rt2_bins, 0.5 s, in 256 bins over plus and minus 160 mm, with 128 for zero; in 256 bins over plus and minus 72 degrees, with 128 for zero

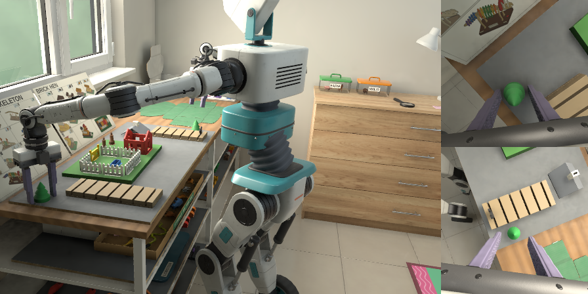R 546 -221 154, 0 21 -98, 100 -3 0, 63. L 402 660 24, 0 0 -100, -4 -100 0, 62. Base. Camera -758 1230 641, 58 -74 -34, -77 -63 5

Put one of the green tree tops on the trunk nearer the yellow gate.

0 128 128 128 128 128 128 130 128 128 128 128 128 128 183 128 128 128
